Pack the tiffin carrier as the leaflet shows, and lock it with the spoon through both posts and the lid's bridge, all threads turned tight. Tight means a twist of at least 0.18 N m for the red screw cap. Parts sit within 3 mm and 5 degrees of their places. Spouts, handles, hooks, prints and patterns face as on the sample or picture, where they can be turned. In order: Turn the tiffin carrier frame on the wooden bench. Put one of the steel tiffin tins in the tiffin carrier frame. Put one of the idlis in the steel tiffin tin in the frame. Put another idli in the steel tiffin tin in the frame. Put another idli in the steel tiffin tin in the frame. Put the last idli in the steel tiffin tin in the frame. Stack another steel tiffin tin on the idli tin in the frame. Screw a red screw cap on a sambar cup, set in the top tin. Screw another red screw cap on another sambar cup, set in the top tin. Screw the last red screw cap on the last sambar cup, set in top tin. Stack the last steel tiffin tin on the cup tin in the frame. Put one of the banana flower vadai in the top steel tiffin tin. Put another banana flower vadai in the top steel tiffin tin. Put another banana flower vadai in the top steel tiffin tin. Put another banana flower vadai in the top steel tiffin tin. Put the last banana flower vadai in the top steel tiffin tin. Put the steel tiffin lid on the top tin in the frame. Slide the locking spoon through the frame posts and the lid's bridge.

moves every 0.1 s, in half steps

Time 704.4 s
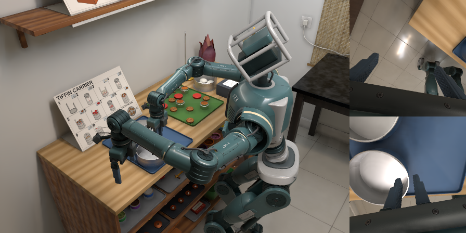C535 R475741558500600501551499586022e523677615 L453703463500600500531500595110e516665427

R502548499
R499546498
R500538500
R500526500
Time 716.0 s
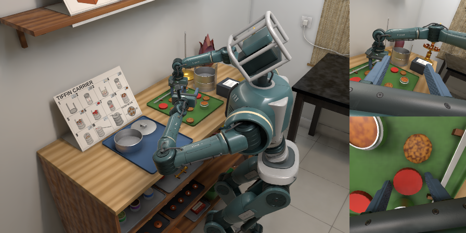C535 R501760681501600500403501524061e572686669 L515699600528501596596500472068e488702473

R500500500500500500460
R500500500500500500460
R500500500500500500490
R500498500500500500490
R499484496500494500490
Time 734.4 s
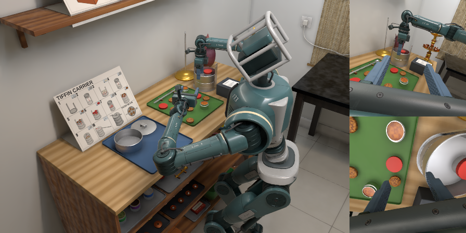C535 R534730689500600500522500598070e606679672 L516699600528500596596500472068e489703474

R482524461500436500500
R485542464499440498500
R485556468499448498500
R490558480500468500500
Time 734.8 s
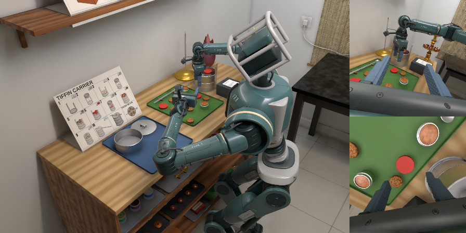C535 R530739681501600500478500598070e604680673 L516699600528500596596500472068e489703473

R497550492501488502500
R502530499500498500500
hold
hold
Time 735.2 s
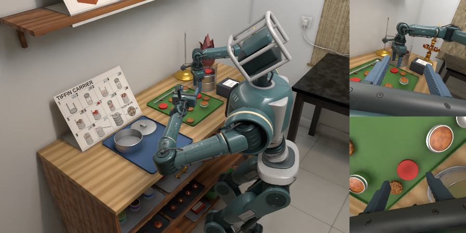C535 R530746680501600500472500596070e603681673 L516699600528500596596500472068e489703473

hold
hold
R498518501
R498536501
R500550500
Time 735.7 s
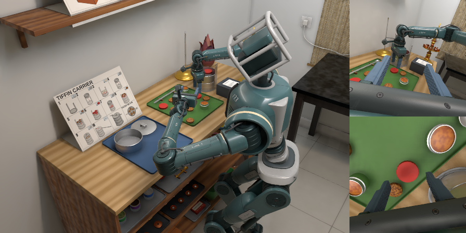C535 R530749681501600500472500596070e602682673 L516699600528500596596500472068e489703473

R500554500
R500544500
R500528500e497500502
R500518500e498498501
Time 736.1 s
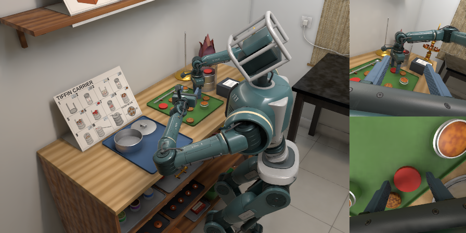C535 R530758681501600500472500596070e601683673 L516699600528500596596500472068e489703473

R500514500500500500460e498498501
R500510500500500500460e501500502
R500504500500500500460e501500502
R500500500500500500460e503500500
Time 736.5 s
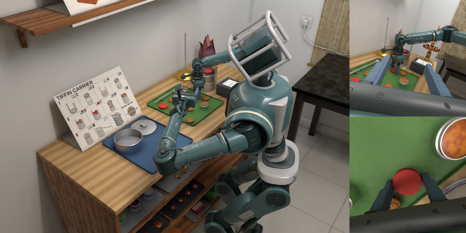C535 R530760681501600500472500596054e600683673 L516699600528500596596500472068e489703473

R500500500500500500460e503500500
R500500500500500500490e503500500
R500496500500500500490e502498499
R500478500500498500490e506496498
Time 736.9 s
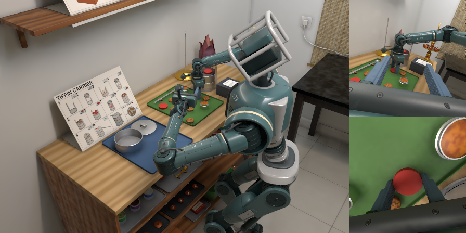C535 R530760681501600500472500596053e600683673 L516699600528500596596500472068e489703473

R497458502500492500500e508492497
R487444513500476500500e497488500
R477438523500458500500
R471450528500444500500
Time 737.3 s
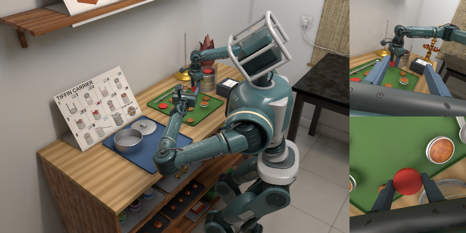C535 R526748684500600500451500587053e600681673 L516699600528500596596500472068e489703474

R468466530500438500500
R467480533500436500500
R466486534500436500500
R467490533500436500500
